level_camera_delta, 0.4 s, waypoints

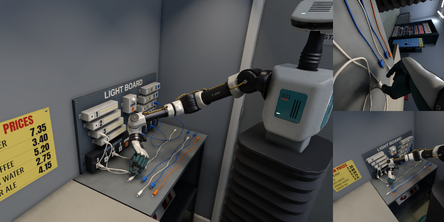R -111 660 847, -36 75 -56, 82 -3 -58, 11, tips 15 28 124, 15 66 126, 6 43 74, -10 40 66, -21 39 60. Base. Camera 701, 2 38 93, 100 -6 0

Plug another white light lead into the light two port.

R496505499496500503499t500500500i501499499m500500500r500500500l500500500 B500500500
